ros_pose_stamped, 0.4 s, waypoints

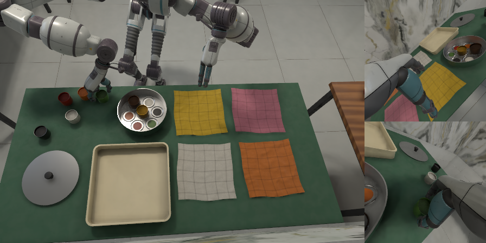R 627 -10 844, 0 0 -100, 80 -60 0, 43, tips 22 15 153, 22 102 155, 8 54 92. L 478 480 1011, 0 0 -100, -100 0 0, 119, tips 21 13 152, 30 -130 154, 6 -130 154. Base. Camera 1148 477 1850, -43 -5 -90, -22 97 5
right_pose: {position: {x: 0.6267, y: -0.0099, z: 0.8436}, orientation: {x: -0.895, y: -0.447, z: 0.001, w: 0.001}}
right_gripper: {position: 0.0431}
right_thumb: {thumb_x: 0.0217, thumb_y: 0.0150, thumb_z: 0.1531}
right_index: {index_x: 0.0218, index_y: 0.1025, index_z: 0.1548}
right_middle: {middle_x: 0.0085, middle_y: 0.0544, middle_z: 0.0920}
left_pose: {position: {x: 0.4779, y: 0.4796, z: 1.0107}, orientation: {x: 0.707, y: -0.707, z: 0.000, w: 0.000}}
left_gripper: {position: 0.1190}
left_thumb: {thumb_x: 0.0214, thumb_y: 0.0135, thumb_z: 0.1519}
left_index: {index_x: 0.0299, index_y: -0.1296, index_z: 0.1536}
left_middle: {middle_x: 0.0057, middle_y: -0.1301, middle_z: 0.1545}
base: {forward: 0.0000, left: 0.0000, turn_left: 0.000}

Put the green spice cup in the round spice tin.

right_pose: {position: {x: 0.6261, y: -0.0100, z: 0.8424}, orientation: {x: -0.895, y: -0.447, z: 0.001, w: 0.001}}
right_gripper: {position: 0.0414}
right_thumb: {thumb_x: 0.0218, thumb_y: 0.0170, thumb_z: 0.1532}
right_index: {index_x: 0.0214, index_y: 0.1005, index_z: 0.1548}
right_middle: {middle_x: 0.0077, middle_y: 0.0543, middle_z: 0.0929}
left_pose: {position: {x: 0.4776, y: 0.4796, z: 1.0101}, orientation: {x: 0.707, y: -0.707, z: 0.000, w: 0.001}}
